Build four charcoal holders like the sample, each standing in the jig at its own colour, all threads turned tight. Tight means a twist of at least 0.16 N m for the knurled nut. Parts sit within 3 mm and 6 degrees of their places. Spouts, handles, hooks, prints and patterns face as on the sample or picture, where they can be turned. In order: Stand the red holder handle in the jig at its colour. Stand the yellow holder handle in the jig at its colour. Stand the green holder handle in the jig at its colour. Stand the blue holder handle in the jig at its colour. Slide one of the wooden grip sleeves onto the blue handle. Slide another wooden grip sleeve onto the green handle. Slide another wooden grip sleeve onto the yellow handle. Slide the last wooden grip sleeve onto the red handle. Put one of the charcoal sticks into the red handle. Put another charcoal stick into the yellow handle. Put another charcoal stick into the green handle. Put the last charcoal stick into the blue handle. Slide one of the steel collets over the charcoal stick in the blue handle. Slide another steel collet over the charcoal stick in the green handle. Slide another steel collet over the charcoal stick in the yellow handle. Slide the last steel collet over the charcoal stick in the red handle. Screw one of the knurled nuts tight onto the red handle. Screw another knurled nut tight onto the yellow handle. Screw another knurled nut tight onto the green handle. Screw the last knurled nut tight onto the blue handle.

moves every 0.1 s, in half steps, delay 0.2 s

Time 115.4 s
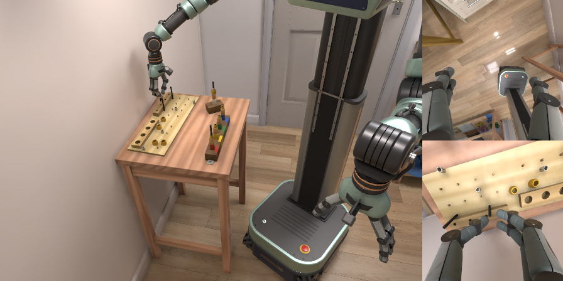C541 R428690552499600495452495412013t500484645i512515647m488514647e494587571 L563650341500600500427500568126t500575645i512426647m488426647e614609400

R501500501
hold
hold
hold
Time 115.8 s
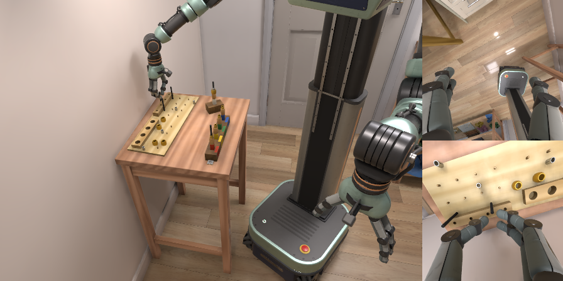C541 R427691554498600496452496413013t500484645i512515647m488514647e494589569 L563650341500600500427500568126t500575645i512426647m488426647e614609400

hold
R503496500
R504496499
hold
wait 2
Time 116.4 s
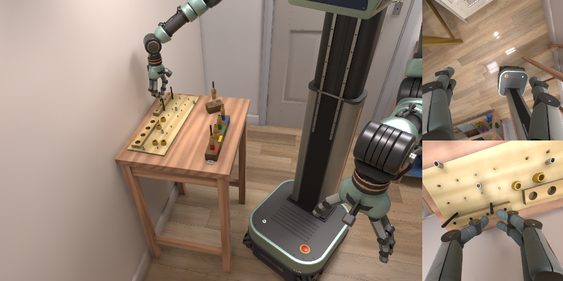C541 R427691553498600496452496413013t500484645i512515647m488514647e494589569 L563650341500600500427500568126t500575645i512426647m488426647e614609400

R503512500
R503528500
R504532499
R503522500499500501500
R503512500
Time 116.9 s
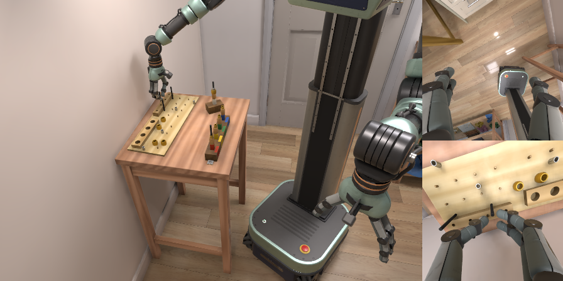C541 R427695553498600496452496413013t500484645i512515647m488514647e494591566 L563650341500600500427500568126t500575645i512426647m488426647e614609400

hold
hold
hold
Rt500503500i500495500m500495500
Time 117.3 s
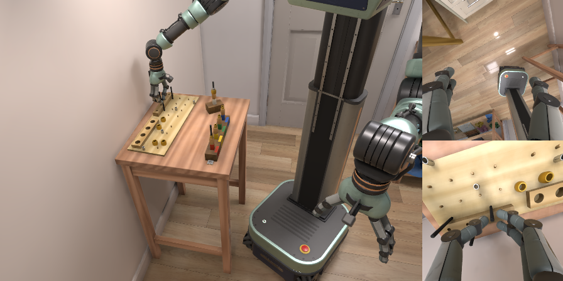C541 R427698553497600495452495413013t500484645i512515647m488514647e494594563 L563650341500600500427500568126t500575645i512426647m488426647e614609400

Rt500504500
Rt500504501i500494500m500494500
Rt500504501i500494500m500494500
Rt500505500i500494500m500494500
Rt500506500
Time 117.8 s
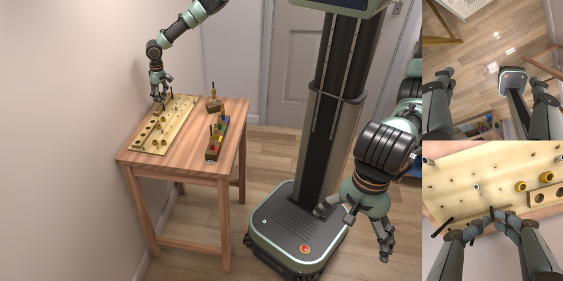C541 R427698553497600495452495413005t500488645i512510647m488510647e494594563 L563650341500600500427500568126t500575645i512426647m488426647e614609400

Rt500502499i500498499m500499499
Ri500498498
hold
hold
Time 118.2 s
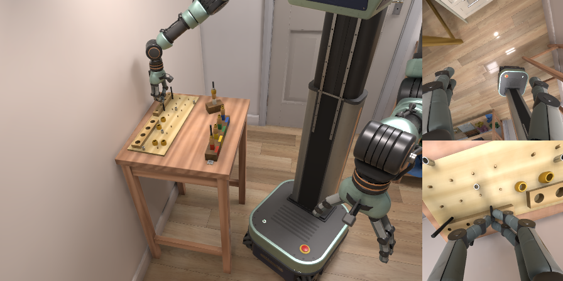C541 R427698553497600495452495413000t500491647i512508648m488505647e494594563 L563650341500600500427500568126t500575645i512426647m488426647e614609400

hold
R503484500
R503468500
R501448501
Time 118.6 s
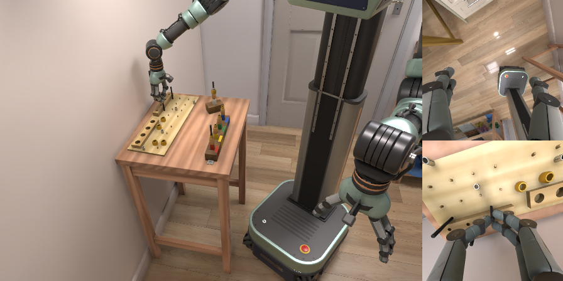C541 R427698553497600495452495413000t500490646i512508647m488505646e494594563 L563650341500600500427500568126t500575645i512426647m488426647e614609400

R504432499
R521440479500494500500
R541456459500486500500
R560462441499480499500
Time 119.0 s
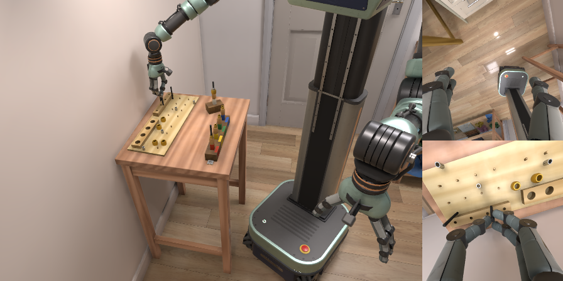C541 R427688553497600496452495413000t500490646i512508647m488505646e494585572 L563650341500600500427500568126t500575645i512426647m488426647e614609400

R571464430499476499500
R577466424500474500500
R576468426500472500500
R576470426499472499500
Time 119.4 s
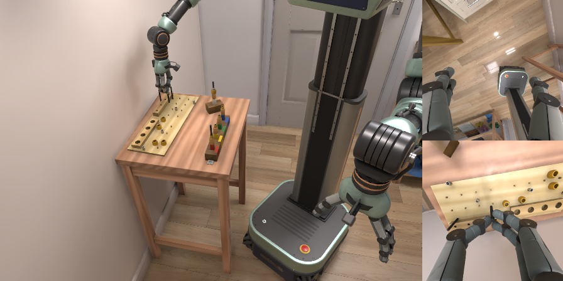C541 R439680541498600495464495407000t500490646i512508647m488505646e493574580 L563650341500600500427500568126t500575645i512426647m488426647e614609400

R574472427500474497500
R576472426501474499500
R577474424500472500500
R576476426499472499500
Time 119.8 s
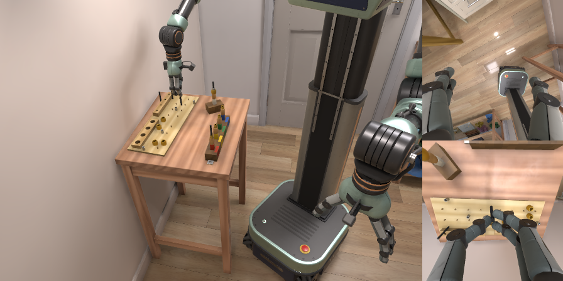C541 R455674525499600496484496401000t500490646i512508647m488505646e493570582 L563650341500600500427500568126t500575645i512426647m488426647e614609400

R576476426499474499500
R571478427500474500500
R570482429500474500500
R566486436500478500500
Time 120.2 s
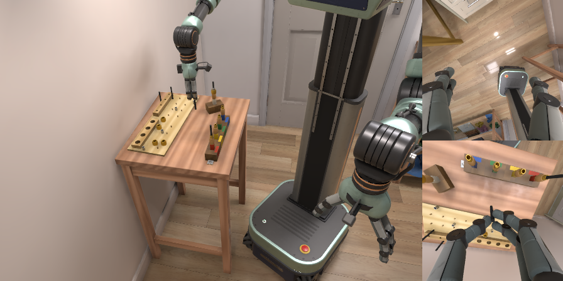C541 R471668508500600496504495400000t500490646i512508647m488505646e504586579 L563650341500600500427500568126t500575645i512426647m488426647e614609400

R556490448500482500500
R546496458499484499500
R533502468499488499500
R520512483500494500500
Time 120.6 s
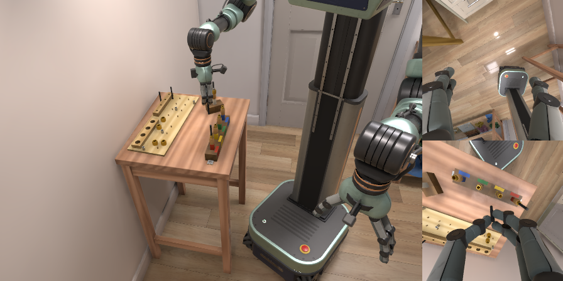C541 R483666496501600496520496402000t500490646i512508647m488505646e523606566 L563650341500600500427500568126t500575645i512426647m488426647e614609400

R509518494
R503516500500498500500
R501510501
R500506503
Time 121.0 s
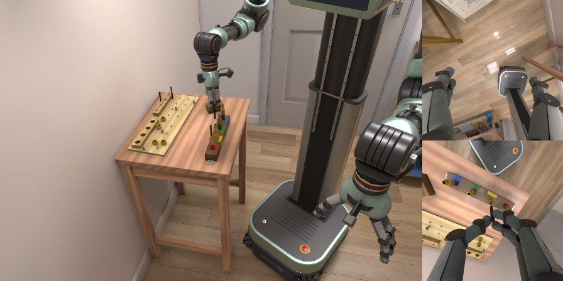C541 R489668490502600496527495404000t500490646i512508647m488505646e533612558 L564650341500600500427500568126t500575645i512426647m488426647e614609400

hold
R501500501
hold
hold
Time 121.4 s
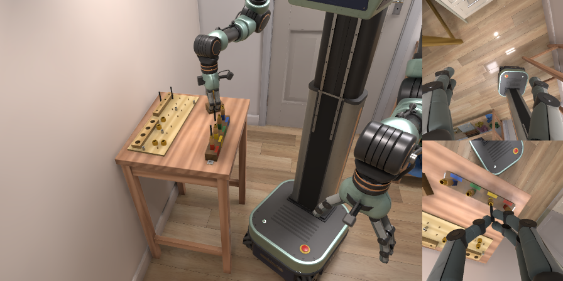C541 R489670490502600496528495404000t500490646i512508647m488505646e533612558 L563650341500600500427500568126t500575645i512426647m488426647e614609400

hold
hold
hold
R500500503
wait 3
R501508504
R501518504
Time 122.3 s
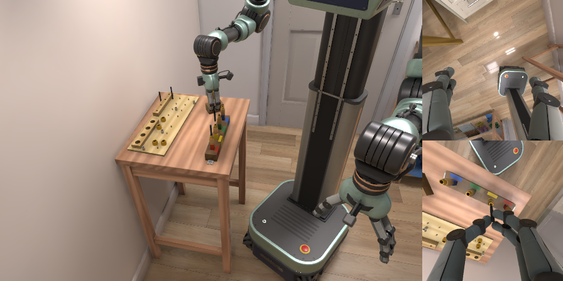C541 R489670490502600496527495404000t500490646i512508647m488505646e533612558 L563650341500600500427500568126t500575645i512426647m488426647e614609400

R503518503
R501514501
R501510501
R501508501
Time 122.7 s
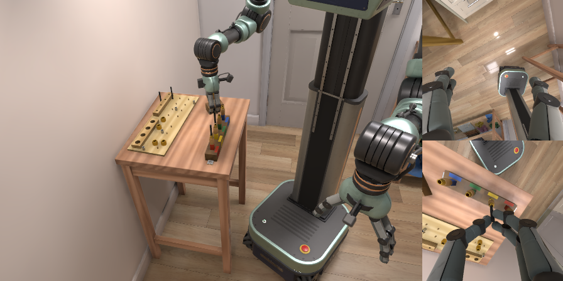C541 R489673490502600496527495404000t500490646i512508647m488505646e534612558 L563650341500600500427500568126t500575645i512426647m488426647e614609400

R501504501
hold
hold
R501510501499500499500
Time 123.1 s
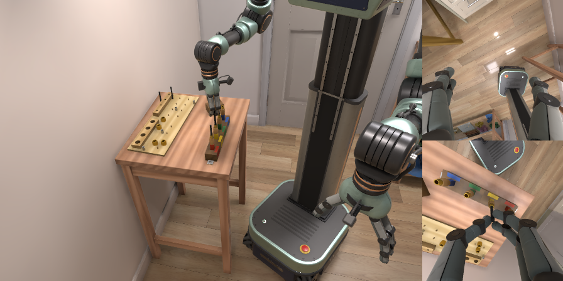C541 R489675490502600496527495404000t500490646i512508647m488505646e535612557 L563650341500600500427500568126t500575645i512426647m488426647e614609400

R501522501
R501524501
R501518501
hold
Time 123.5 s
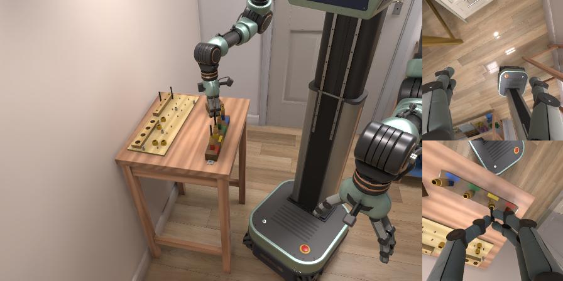C541 R489677490503600495527495404000t500490646i512508647m488505646e535613557 L564650341500600500427500568126t500575645i512426647m488426647e614609400

hold
hold
Rt500501500i500499500
R501496501t500499500i500499500
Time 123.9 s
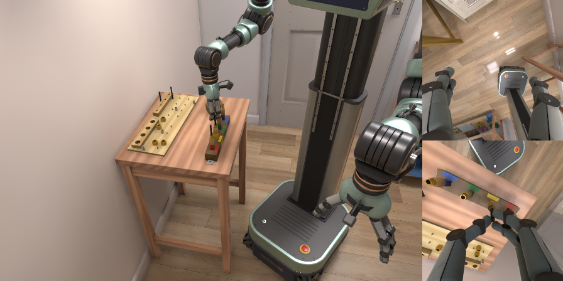C541 R489680490503600495527494404000t500490646i512508647m488505646e536613556 L564650341500600500427500568126t500575645i512426647m488426647e614609400

Rt500498500i500502500m500502500
R501492501t500497500i500503500m500503500
R501482501t500496500i500504500m500505500
R497470503t500495500i500505500m500507501
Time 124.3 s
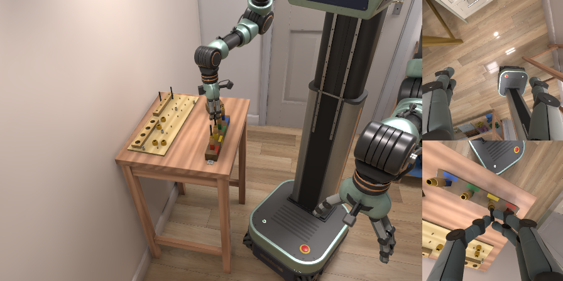C541 R489679490503600495527494404001t500489646i512509647m488506646e536613556 L563650341500600500427500568126t500575645i512426647m488426647e614609400

R489454508500504500500t500497500
R473444518500510500500m500504500
R447454535500522500500m500503500
R423474550500530500500
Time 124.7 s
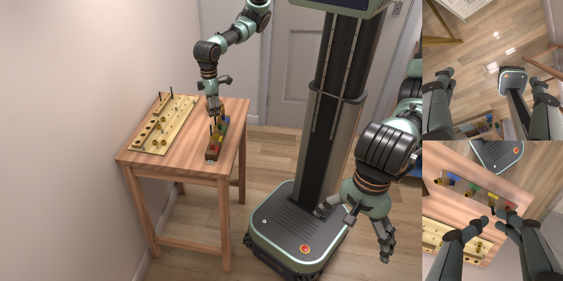C541 R488673490502600495526495404012t500484646i512514647m488512647e533612559 L564650341500600500427500568126t500575645i512426647m488426647e614609400

R412488561501534499500m500501500
R412500567501536499500
R416508568501538501500
R422512571501536501500
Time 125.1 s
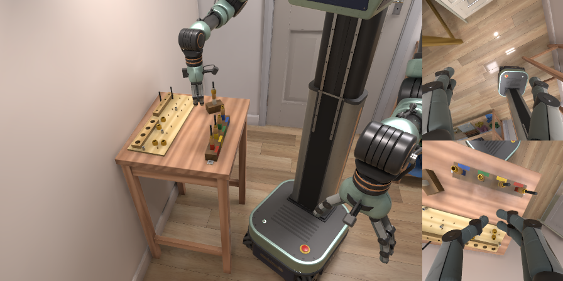C541 R476667498501600495510495401013t500484646i512515647m488515647e510597572 L564650341500600500427500568126t500575645i512426647m488426647e614609400

R424516577501536501500
R426520578499536501500
R431522579499536501500
R436524583501536501500
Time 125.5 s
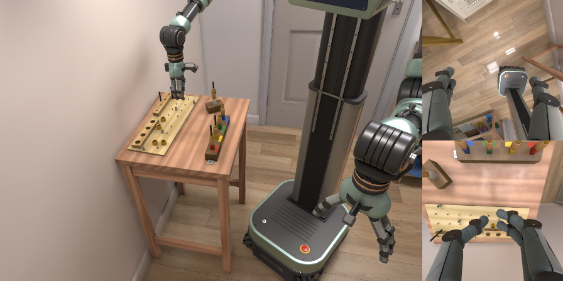C541 R455670516500600496479496402013t500484646i512515647m488515647e496579579 L563650341500600500427500568126t500575645i512426647m488426647e614609400

R438528588501536501500
R443528587501536501500
R448528587500534503500
R451530590500534503500
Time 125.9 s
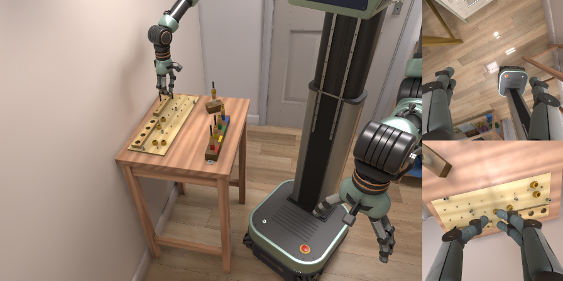C541 R440676534499600496453496412013t500484646i512515647m488515647e492574579 L563650341500600500427500568126t500575645i512426647m488426647e614609400

R455534591501534501500
R460536590501532501500
R467534583501530501500
R475532569500524503500
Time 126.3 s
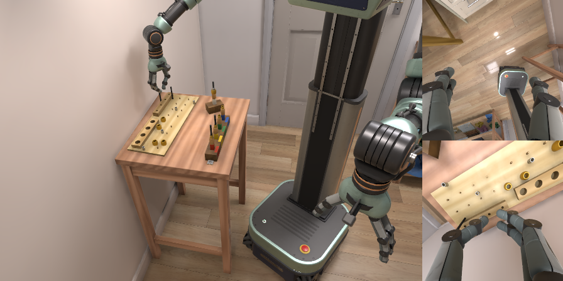C541 R428683553497600497432496427013t500484646i512515647m488515647e492579576 L563650341500600500427500568126t500575645i512426647m488426647e614609400

R487524547500516503500
R495518527501508501500
R500508511
hold
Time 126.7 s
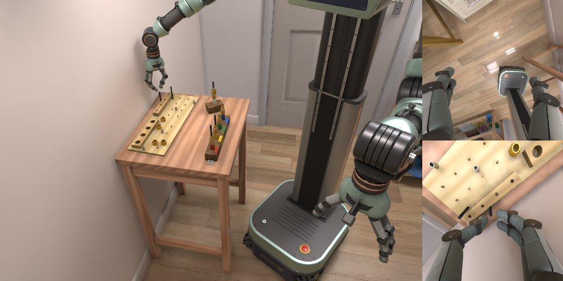C541 R422690568496600496420495440013t500484646i512515647m488515647e491587568 L563650341500600500427500568126t500575645i512426647m488426647e614609400

R503496500500500500500
hold
hold
hold
hold
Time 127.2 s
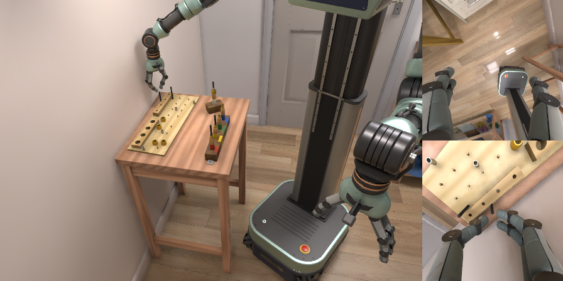C541 R422691569496600497419495441013t500484646i512515647m488515647e490588566 L563650341500600500427500568126t500575645i512426647m488426647e614609400

hold
R504496499
hold
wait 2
R503514500
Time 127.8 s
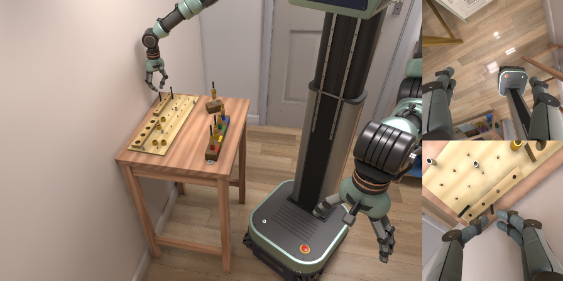C541 R422691569496600497419495441013t500484646i512515647m488515647e490588567 L563650341500600500427500568126t500575645i512426647m488426647e614609400

R501528499500502500500
R501530499
R501522499
R504512499
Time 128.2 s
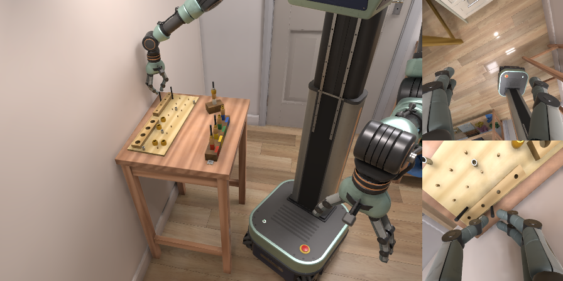C541 R422695569496600497419495442013t500484646i512515647m488515647e489590563 L563650341500600500427500568126t500575645i512426647m488426647e614609400

hold
hold
hold
Rt500506499i500495499m500496500
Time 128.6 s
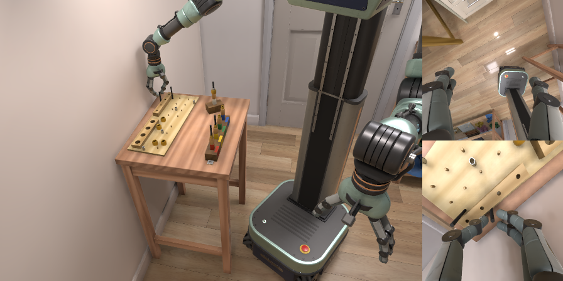C541 R422698569496600497419495442013t500484646i512515647m488515647e488592558 L563650341500600500427500568126t500575645i512426647m488426647e614609400

Ri500494499m500495500
Rt500506500i500494500m500495500
Rt500505500i500495500m500495500
Rt500505500i500495500m500495500
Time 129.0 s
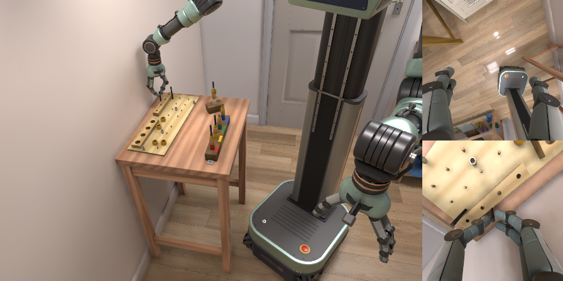C541 R422698569496600497419495442005t500489645i512510646m488511647e488592558 L563650341500600500427500568126t500575645i512426647m488426647e614609400

Rt500499500i500500499m500495500
Rt500502499i500497499m500500499
hold
Rt500504499i500496499m500501500
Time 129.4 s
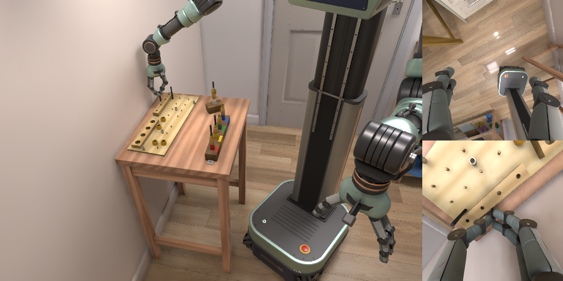C541 R422698569496600497419495442000t500491646i512509647m488506647e488592558 L563650341500600500427500568126t500575645i512426647m488426647e614609400

hold
Rm500499500
Rt500502499
hold
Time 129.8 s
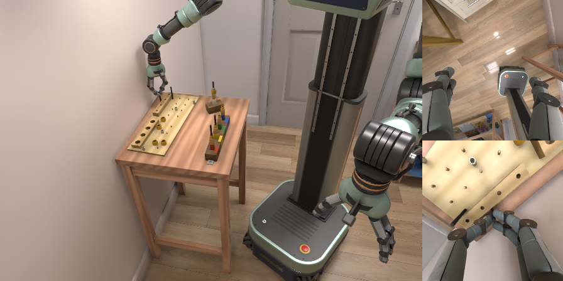C541 R422698569496600497419495442000t500492646i512509647m488507646e488592558 L563650341500600500427500568126t500575645i512426647m488426647e614609400

R501496501
R501484501
R501466501
R503446503
R504436496500498500500
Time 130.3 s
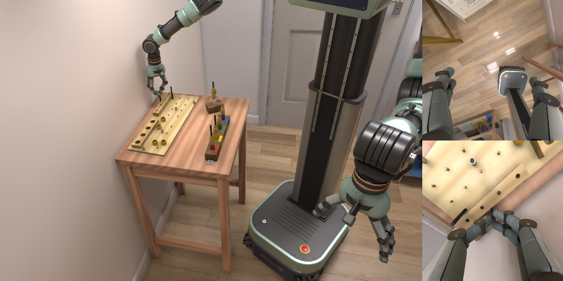C541 R422697569496600497419495442000t500492646i512509647m488506646e488592559 L563650341500600500427500568126t500575645i512426647m488426647e614609400

R510442468500490500500
R515458438500482500500
R522468414500474500500
R529470401500470500500
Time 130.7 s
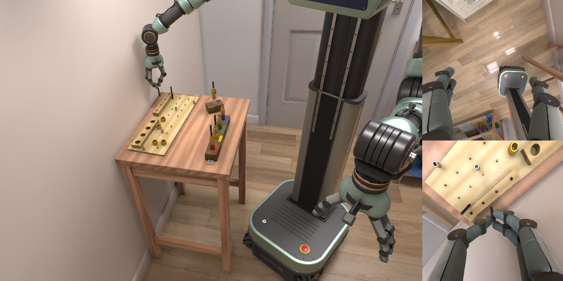C541 R423685566496600498421495439000t500492646i512509647m488506646e491583572 L563650341500600500427500568126t500575645i512426647m488426647e614609400

R538470399499466499500
R545470403499464499500
R553470406499462499500
R560472410500460500500
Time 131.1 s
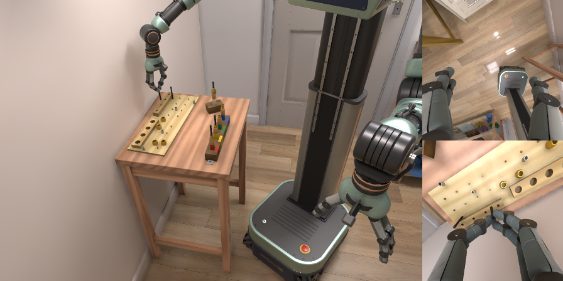C541 R428679546497600497436496424000t500492646i512509647m488506646e491578576 L563650341500600500427500568126t500575645i512426647m488426647e614609400

R567474417500462500500
R577474422499460499500
R587474429499460499500
R590476440499460499500
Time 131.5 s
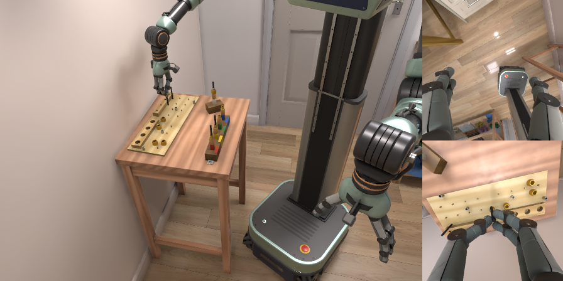C541 R440674527498600497460496408000t500492646i512509647m488506646e493578577 L563650341500600500427500568126t500575645i512426647m488426647e614609400

R598476449499460499500
R602480459500462500500
R605482467500464500500
R602486476499466499500
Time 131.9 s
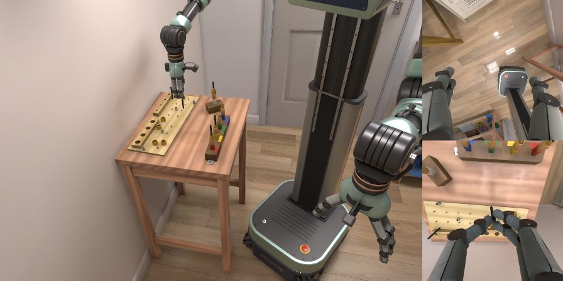C541 R460669513500600496490496401000t500492646i512509647m488506646e497580579 L563650341500600500427500568126t500575645i512426647m488426647e614609400

R592490483499470499500
R579492489499476499500
R565496495500482500500
R554502498500486500500
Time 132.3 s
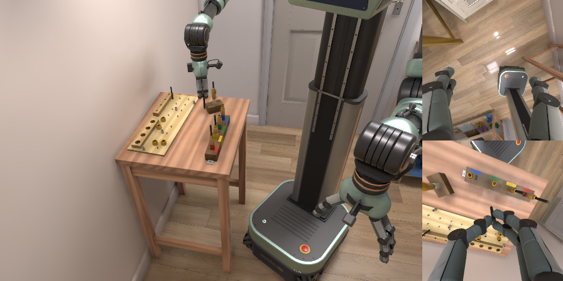C541 R481666506501600495516495401000t500492646i512509647m488506646e509587581 L563650341500600500427500568126t500575645i512426647m488426647e614609400

R533510499499490499500
R516518502
R506516500
R503510500
